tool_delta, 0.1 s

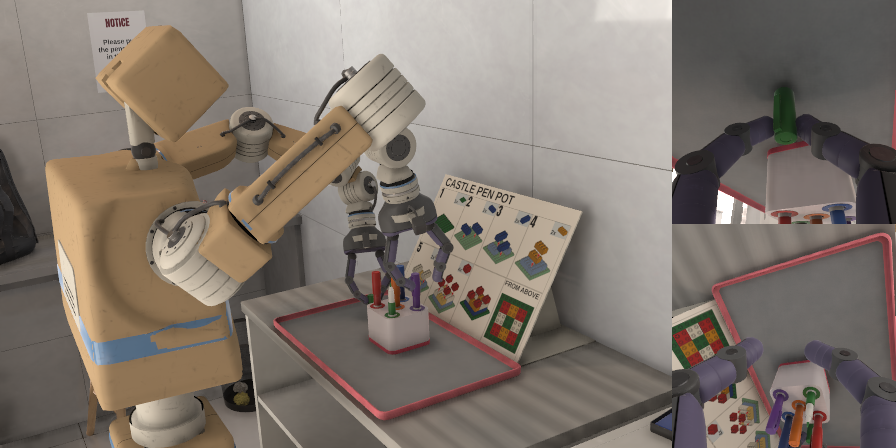R 112 431 1152, 20 98 10, -97 21 -12, 29, tips 0 -23 146, 0 23 146. L 32 587 1475, 5 91 -40, 99 0 12, 11, tips 0 15 146, 0 -13 146. Base. Camera 1439, -2 27 96, 100 7 0

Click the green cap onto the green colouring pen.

R500500500500500500501i500500501 L484499475500500500489t500492497i500512495 B500500500
